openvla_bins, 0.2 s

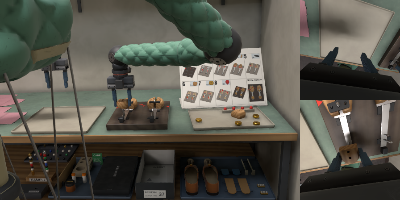R -119 15 1382, 5 96 29, 99 -2 -10, 51. L -424 -68 1455, 5 96 29, 99 -2 -10, 70. Base. Camera 507, -5 -96 -29

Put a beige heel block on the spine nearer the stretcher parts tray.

128 129 128 128 128 128 95 128 128 128 128 128 128 162 128 128 128
